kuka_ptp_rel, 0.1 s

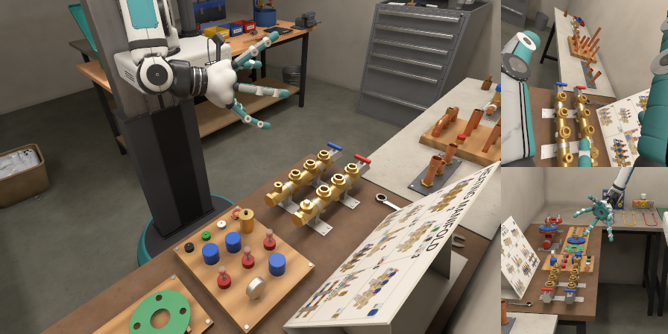R joints 23 25 132 80 77 -44, 489 78 306, 32 91 -28, 84 -41 -36, 158, tips 0 -88 147, 113 -37 129, 51 71 147, -51 71 147, -113 -37 129. Torso joints 785. Base. Camera 993 -357 585, -63 47 -61, 63 78 -5

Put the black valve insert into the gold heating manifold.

PTP_REL {A1 -0.04, A2 -0.12, A3 -0.19, A4 -2.57, A5 -1.58, A6 -0.06}
GRIP(142.4)
SET_thumb({thumb_x 0.0, thumb_y 2.9, thumb_z 0.1})
SET_middle({middle_x -2.1, middle_y -3.5, middle_z 0.2})
SET_ring({ring_x 2.1, ring_y -3.5, ring_z 0.2})
